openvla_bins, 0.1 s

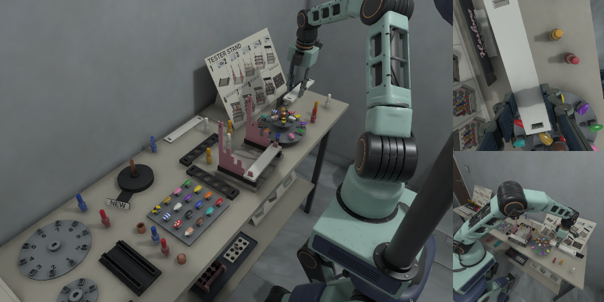R 275 -244 1300, -3 73 68, 80 43 -43, 39. Base. Camera 796, 0 -76 -65

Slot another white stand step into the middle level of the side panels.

120 135 113 128 128 128 57 128 128 128
